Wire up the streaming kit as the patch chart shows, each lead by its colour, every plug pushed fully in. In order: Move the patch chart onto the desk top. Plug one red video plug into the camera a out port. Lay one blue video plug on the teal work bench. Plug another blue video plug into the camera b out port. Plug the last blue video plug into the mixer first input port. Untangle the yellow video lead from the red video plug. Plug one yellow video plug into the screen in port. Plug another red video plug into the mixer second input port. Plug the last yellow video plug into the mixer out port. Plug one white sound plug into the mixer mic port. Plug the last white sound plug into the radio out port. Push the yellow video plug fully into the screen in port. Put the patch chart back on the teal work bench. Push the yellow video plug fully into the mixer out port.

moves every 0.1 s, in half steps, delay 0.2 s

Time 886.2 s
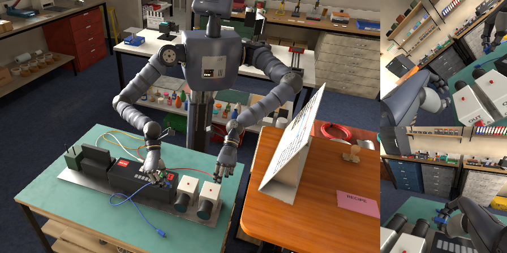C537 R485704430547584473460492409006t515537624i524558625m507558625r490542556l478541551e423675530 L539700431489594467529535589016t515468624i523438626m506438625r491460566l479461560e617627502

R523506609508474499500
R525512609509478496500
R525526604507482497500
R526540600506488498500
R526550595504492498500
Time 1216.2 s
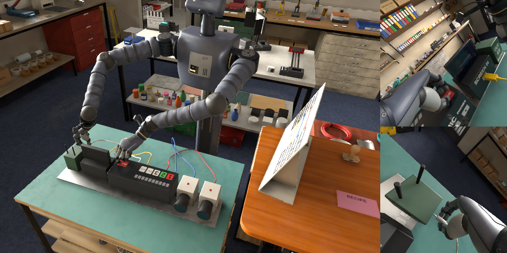C537 R378728504525597494407526525008t516538622i523562624m506561624r490543556l478542551e399640572 L433713468473594477570535562011t516464623i524438625m506438626r490460566l479461560e535642479

Rt501511496 Lt498538502
R497504495500500500500i500493498m500494498
Rt501512496
R497502495498500501500 Lt498538502
R494502494496502500500
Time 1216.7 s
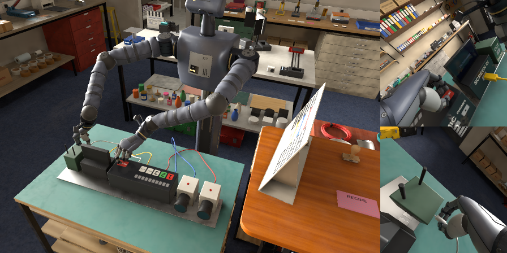C537 R378728503525597493406526524007t516538623i523561625m506560624r490543556l478542551e398640573 L433713468473594477570535562011t516463623i524438625m506438626r490460566l479461560e535642479

R493502488
R494504485t501513496m499493498 Lt497538503
R495504482 Lt497539503
R494502480
Lt497540503
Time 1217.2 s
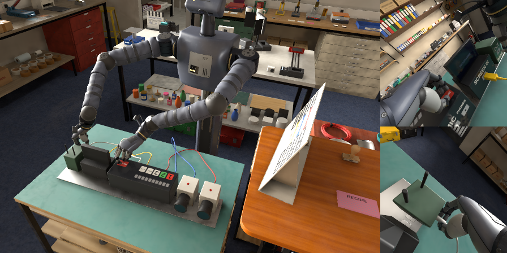C537 R377728501524597490406526524007t516538623i524561625m506560625r490543556l478542551e399640572 L433714468473594477570535562011t516463622i524438625m506438626r490460566l479461560e535642479

R496502488
R498502488
Rt503514495i499493498m500492497 L508536502
hold
Rt502511496i499495498m500494497
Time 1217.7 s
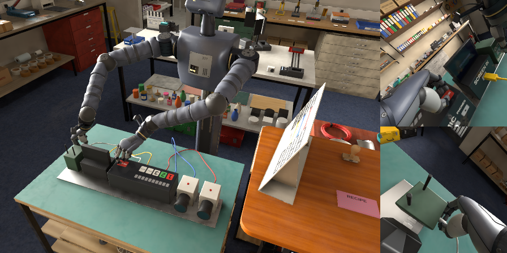C537 R377728500524597491406526524007t515538623i524561625m506560625r490543556l478542551e399641570 L433713468473594477570535562011t516464622i524438625m506438626r490460566l479461560e534642479

R500502496t501504499i500498499m500498499
R501502497t500499500i500501500m500501500
Rt500498500i500502500m500502500
R499502498t499497500i500503500m500504500 L506536503
Rt500497500i500503500
R497504499498502501500
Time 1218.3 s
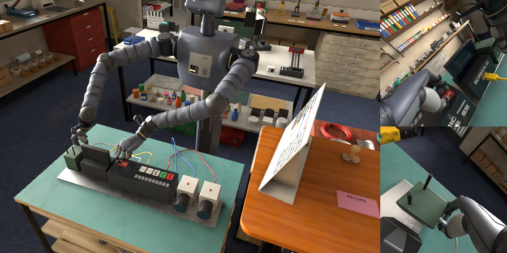C537 R377728500524597490406526524010t515536624i524562625m506561625r490543556l478542551e399641571 L433713468473594477570535562011t516463622i524438625m506438626r490460566l479461560e535642479

R496506505495510503500t500496500i500501500r500499502l500499501
R497508511492516502500t500496500i500499500r500499504l501498505e493494513
R498506508494512501500i500499500l500499503e494494514
Rt500497501r500498506l501498506
Rr500499505
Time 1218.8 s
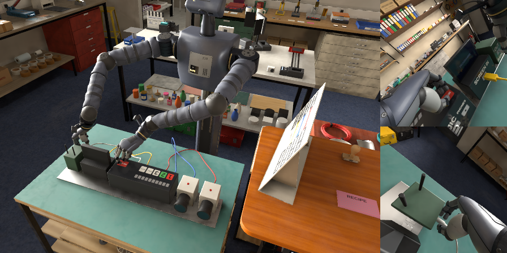C537 R377729501522596485408526529018t515532624i524565625m506564625r490542558l478541552e398640573 L433713468473594477570535562011t516464622i524438625m506438626r490460566l479461560e535642479

Rr500499505
Ri500501500r500500502l500500502
Rr500500502
R499504498l500500501
R502504499
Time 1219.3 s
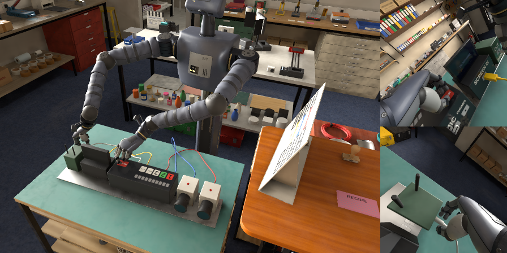C537 R377729502521596483408526530021t515529625i524564625m506564625r490540565l479539559e398640574 L433713468473594477570535562011t516464622i524438625m506438626r490460566l479461560e534642479

hold
Lt498540502
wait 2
R495504496t500506500i500496501m500495500
R494504494 Lt498539503
Rt500506500i500495500m500495500
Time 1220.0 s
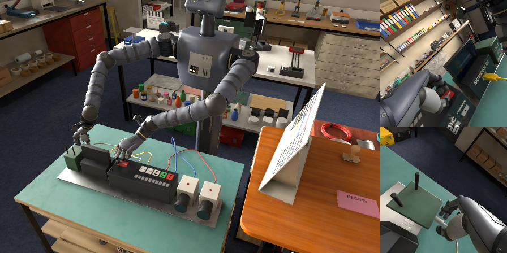C537 R377729502521596484408526530021t515529625i524565625m506564625r490541566l479539559e398640574 L433713468473594477570535562011t516464622i524438625m506438626r490460566l479461560e534642479

Rt500501500i500493500m500495500
Ri500493500m500495500
Ri500494500m500499500 Lt498539503
Rt501509497i499496498m500497498 Lt498538503
Rt503523492i498492496m499493496r500500498l500501498
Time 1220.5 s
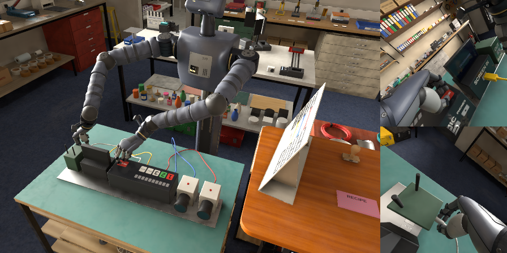C537 R377729502521596484408526531010t514532625i524557626m506557626r490541566l479539559e398640573 L433713468473594477570535562011t516464622i524438625m506438626r490460566l479461560e534642479

Rt504533486i496486494m499486493r500500497l501500497
Rt505535484i496483493m499485492
Rt505533485m499484492r500500497l501501497
Ri497483492r500500497l501500498
Rl500500498
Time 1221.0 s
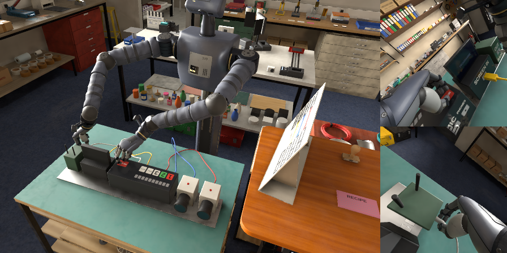C537 R377729502521596484408526531006t514536624i523557626m507557625r490540563l479539557e398640573 L433713468473594477570535562011t516464622i524438625m506438626r490460566l479461560e534642479

Rr500500497l500500498
R498502496502500499500 Lt498537503
R497500495510498497500t503526489i497487495m500488494r500501497l500501498
R496498493515498494500t503524490i497488495m500489494r500501497l500501498
R496498488512500496500
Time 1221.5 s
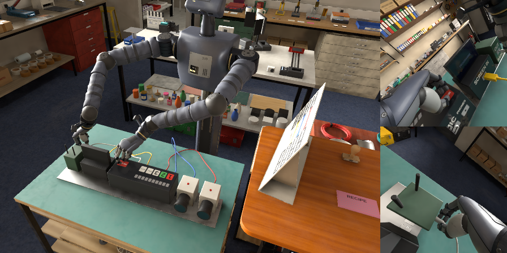C537 R377729502522596484408526531006t515535624i524556625m506556625r490540559l479540554e398640573 L433713468473594477570535562011t516464622i524438625m506438626r490460566l479461560e534642479

R497500486t503526489i497487495r499501498
R498502483t504529487i497486494m498486493l500501499
R497502481t505532485i497484493m498485492r499501499 Lt497537503
R497500477499498498500t506533484m499484491r500501499 L508536502
R498500476i496484493
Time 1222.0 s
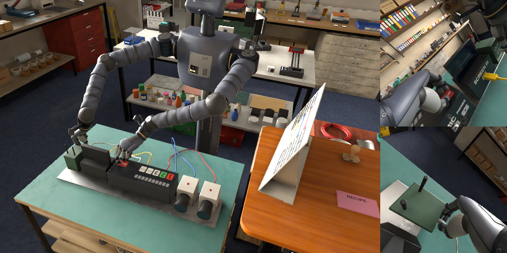C537 R376728501524597492409526533006t513535624i524556625m506557625r490542556l478541551e400641568 L433714468474594477570535562011t516463622i524438625m506438626r490460566l479461560e534642479

R500500475 L507534501t498537504
hold
hold
Lt499537504
Rt508533485m495484492
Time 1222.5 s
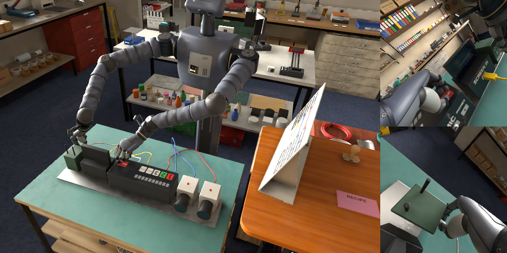C537 R376728500525597493409526533006t512536624i523556625m510556625r490543556l478542551e401641567 L433714468474594477570535562010t515463621i524438625m506438626r490460566l479461560e535643479

Lt498536504
Rt509533484 Lt498536504
R501502488498500501500 L505534502
hold
R500502487
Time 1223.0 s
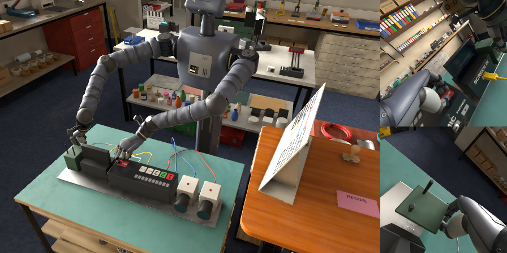C537 R376728499525597492409526532006t511536624i522557625m504556625r490543556l478542551e401641566 L433714468474594477570535562010t516463621i524438625m506438626r490460566l479461560e535643479

R500502482 Lt498535504
R499502478
R499502478
R499500478 Lt498535504
Rt512533484i498483492m502485492
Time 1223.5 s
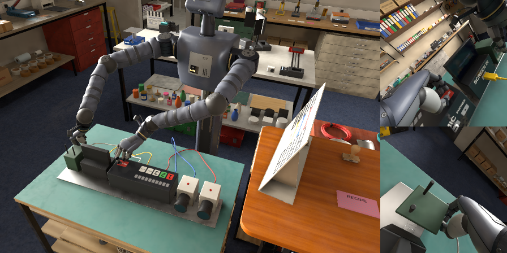C537 R376728499524597492409526533006t510536624i522556625m503556625r490543556l478542551e402642565 L433714468474594477570535562010t516463621i524438625m506438626r490460566l479461560e535643479

L507534501
R502502478
Rt508533484i496484493
Lt498534504
R502500478
R503500485
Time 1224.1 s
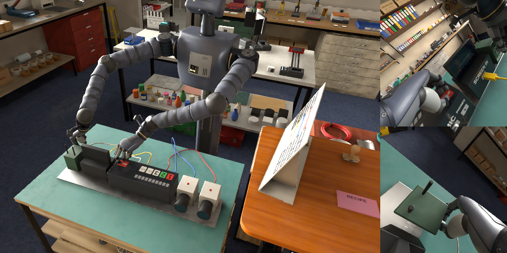C537 R376728499524597493409525533005t511536624i525556625m509556625r490543556l478542551e402642565 L433714468474594477570535562010t515463621i524438625m506438626r490460566l479461560e535643479

R503502489
R503502494
R503502496 L507534501t498534504
R503502496
R503502496 Lt498533505
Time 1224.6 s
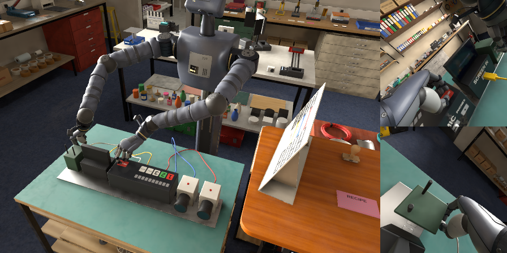C537 R376728499524597492409525533005t512536624i523557626m509556625r490543556l478542551e401641567 L433714468474594477570535562010t516463621i524438625m506438626r490460566l479461560e535642479

hold
hold
hold
hold
Rt505532485 L504536500t498534503
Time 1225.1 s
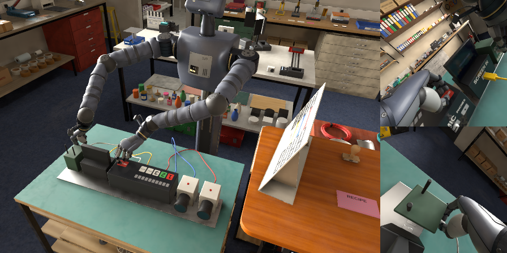C537 R376728499524597491409526532005t512536624i524557626m510556625r490543556l478542551e401641567 L433714468474594477570535562009t516462622i524438625m506438626r490460566l479461560e535642479

R502502499 Lt498535503
R503504501 Lt498535503
Lt498535503
hold
hold
hold
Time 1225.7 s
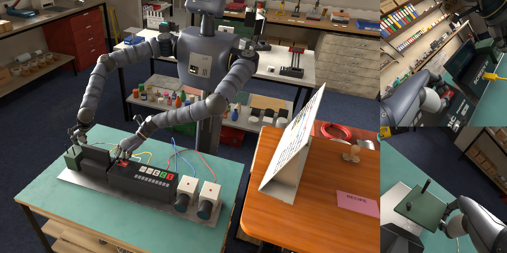C537 R376728500524597491409526532005t513536624i524557626m510556625r490543556l478542551e400641568 L433714468474594478570535562011t516463622i524438625m506438626r490460566l479461560e535642479

Lt498534504
Lt498533504
hold
R501504502 Lt498532504
Rt504531485
hold
R500504496 Lt498531505
R500504491
R500502487 Lt498530505
R499502482
R499502482 L506536499t499532504
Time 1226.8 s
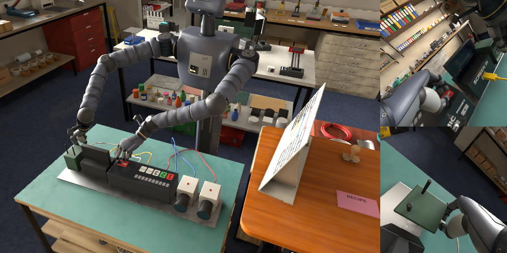C537 R376728499524597492409526532005t512536624i524557626m510556625r490543556l478542551e401641567 L433714468474594477570535562010t515462622i524438625m506438626r490460566l479461560e535642479

Lt499533504
hold
R502502483 Lt499534504
Rt504524490i498487495m496487494 L506532499t499541502i500494500m500494499
Rt501508497i499496498m498496498 L506512499t500552499i500486500m500486500
R501502486t500499500i500501500m501501500 L508486498t500554498
Rt501498500i500502500m502502500 L515458494503496496500t500546496
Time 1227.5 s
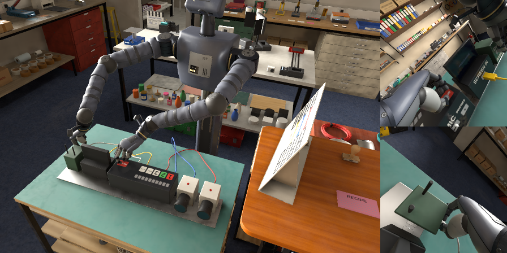C537 R376728499524597492409525533005t510536624i523557626m509557625r490543556l478542551e401642566 L433714468474594477570535562010t515462622i524437625m506437625r490460566l479461560e535642479

R503500489t502497500i500503500m501503500 L524434489501488497500t500521496m500497500
R500482496t502496500i500504500m501504500e496484500 L542410485502478499500t501483503
R494464501t503489500i500512499m500511499r500500503l500498504 L561412483504470498500t501473504
R492452506t503488500i500516499m500513499r500499503l500499503 L570414478504464498500t501475503
R495448512t503491501i501516499m498510500r500498507l501498506 L574416477504464498500t499485500
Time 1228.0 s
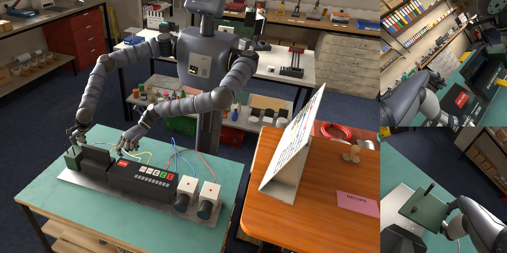C537 R375726498525597492409526532014t511532624i523561626m510561625r490543556l478542551e401640566 L441696466478595476563532571066t516504624i524424625m506424626r490460566l479461560e539632475

R499438523i501506500m498504501r500499504 L575416476504464498500
R506428533t502499501i500499501r500499503l500500503 L574414477504462498500
R525430530500500504500t501500500i500496501m498499500r500500502l500500502 L575414478504462498500t499498500
R546442518500502509500r500500502l500500502e491468525 L576416480504462498500
R574468499501502515500r500500502e501480493 L576416477504462498500t500499500
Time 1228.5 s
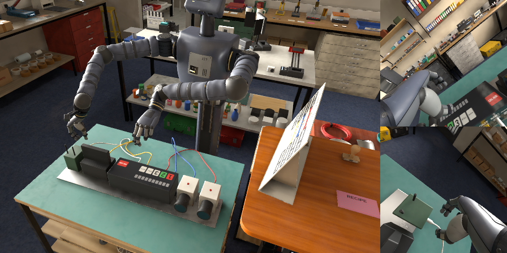C537 R375711502524597491409526532038t514521625i524575625m508573625r490541562l479539557e396632575 L459676459486595474538530588045t515484625i524424625m506424626r490460566l479461560e550617470

R595494479503502519500r500500502e511494462 L576416473504462498500
R608510469503504523500e521504434 L576416473505464497500
R606518466502504524500r500500502 L574416474505464497500e536452508
R583534465501502520500 L575416476503462496500e533424519
R553552463502502512500 L575410478503462496500e532392535
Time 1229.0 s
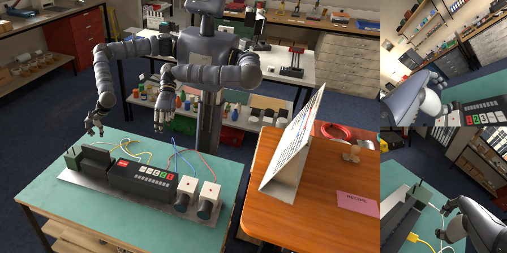C537 R398704500506600492407508535036t515521624i524573626m506572625r490541565l478539559e398628571 L482651453497597475503526597044t515482625i524424625m506424626r490460566l479461560e561604470

R522570465 L573414479504462498500e533390548
R498572467 L572414477504462498500e532398555
R491562475 L574414476504462498500e529414555
R494548485 L574414476504464498500e526436548
R497542490498500501500 L568422479504466498500e519448544
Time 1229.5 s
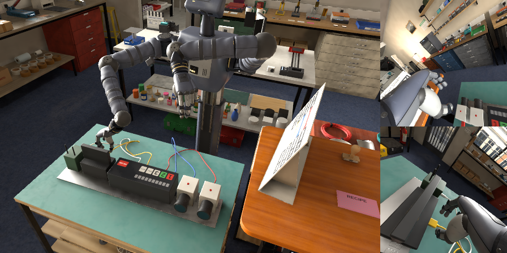C537 R407720491498600493407500536036t515521624i524573626m506572625r490541566l478539559e407636553 L502627446507597478469523592044t515482625i524424625m506424626r490460566l479461560e571579480

R499536494 L560432481504470498500e513462534
R500520496 L546446484502478499500
R499506498 L533464489502484499500
L517482493
L505494497499496498500
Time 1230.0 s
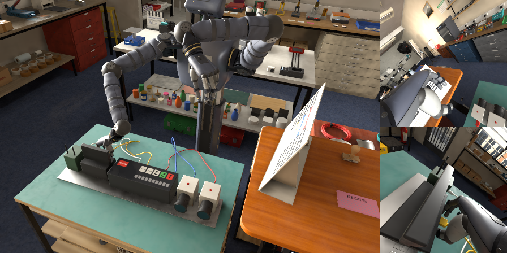C537 R406729488498600493407500536036t515521624i524573626m506572625r490541566l478539559e411642550 L519609441512598484445520581044t515482625i524424625m506424626r490460566l479461560e577567490

hold
hold
hold
hold
R503498501
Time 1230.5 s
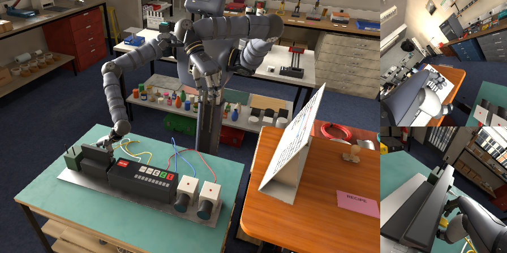C537 R406729488498600493407500536036t515521624i524573626m506572625r490541566l478539559e411642550 L520607440514598484443521579044t515482625i524424625m506424626r490460566l479461560e577566490

R504496503
R502498504
hold
hold
Rt500501500i500498500
R498500505t500505500i500494500m500496500
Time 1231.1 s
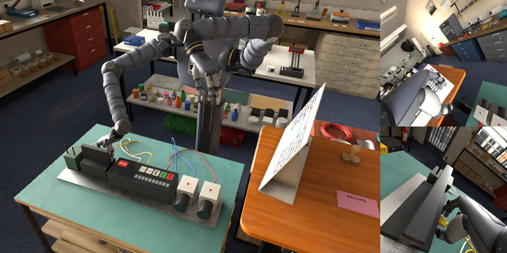C537 R407728489498600493407500536036t515521624i524573626m506572625r490541566l478539559e411642550 L520607440514598484443521579044t515482625i524424625m506424626r490460566l479461560e577566490

R496502509503502501500
Rt500505500i500494500m500496500
R499500503t500504500i500494500m500496500
Rt500504500i500494500m500496500
Rt500499500i500494500m500496501
Rt500499500i500494500m500496501
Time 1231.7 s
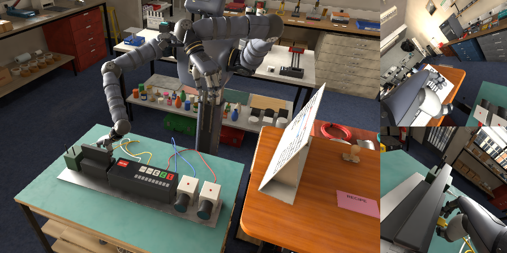C537 R406729490497600494407500537025t515527624i524565626m506568625r490541566l478539559e411642551 L520607440514598484443521579044t515482625i524424625m506424626r490460566l479461560e577566490

Ri500499500m500495500
Rm500494500
Rm500494499
Rt500503499i500497499m500499499
Rt501516496i499491497m500495497r500500498l500500499
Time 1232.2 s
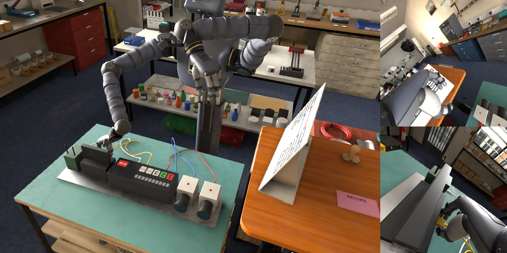C537 R406728490497600494407500537020t515526625i524560626m506561626r490541566l478539559e410642551 L520607440514598484443521579044t515482625i524424625m506424626r490460566l479461560e577566490

Rt503528490i498486495m499489494r500500497l501500497
Rt504535486i497483493m499485492
Rr500500497
Ri496483493m499484492r500500497l501500498
R500500500l500500498
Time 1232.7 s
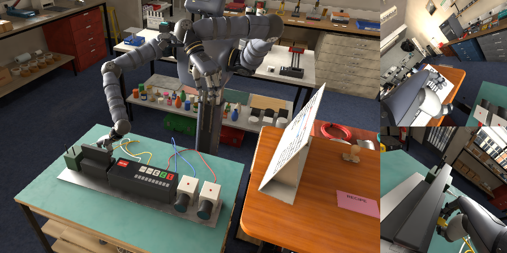C537 R406729490497600494407500537015t515529624i524558625m506560625r490541564l479539557e410642551 L520607440514598484443521579044t515482625i524424625m506424626r490460566l479461560e577566490

R498500496498496501500r500500497l500500498
R499500494496494502500r500500497l500500498
R497500490
R498500488r500501497l500501498
R499500485
